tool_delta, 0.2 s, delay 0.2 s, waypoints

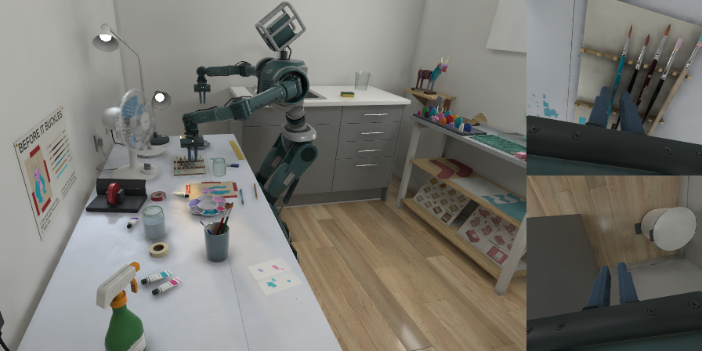R -409 536 2386, -1 100 1, -97 -1 -22, 12. L -331 648 1586, 0 100 2, -97 1 -24, 17. Base. Camera 685, 1 42 91, 100 -3 0

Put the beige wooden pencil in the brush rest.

R500500500501500500500 L524485450500500501505 B500500500
